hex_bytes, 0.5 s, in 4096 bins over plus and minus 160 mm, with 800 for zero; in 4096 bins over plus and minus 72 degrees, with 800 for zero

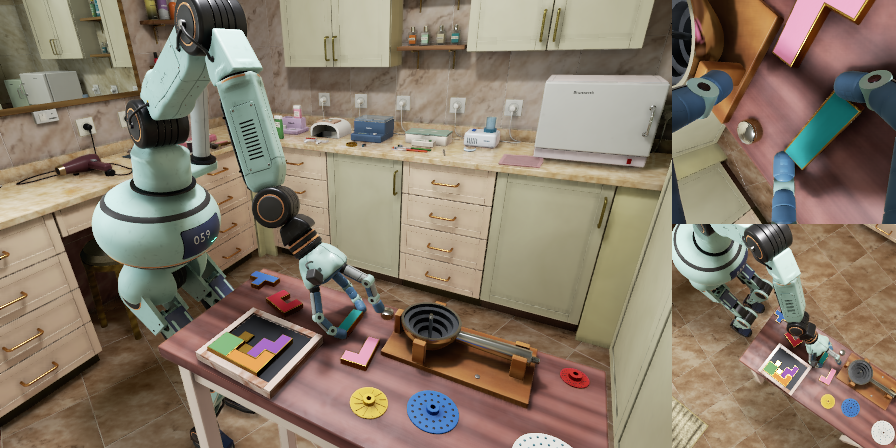R 26 466 596, 58 75 -31, -66 66 36, 78, tips 0 -47 147, 40 23 146, -41 24 147. Base. Camera 499, -2 42 91, 100 4 0

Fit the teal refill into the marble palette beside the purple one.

AC17625F97CE80D8178ED800800800800800800800800800800800800
